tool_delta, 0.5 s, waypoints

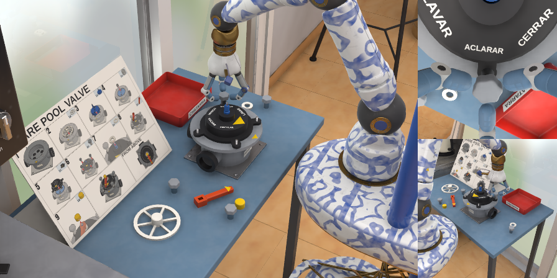R 40 1067 1446, 0 100 0, -91 0 41, 34, tips 0 -25 132, 22 12 132, -22 12 132. Base. Camera 1195, 0 64 76, 100 0 0

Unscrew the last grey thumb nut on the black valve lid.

R500500500500500635500t500500500i500500500m501500499 B500500500
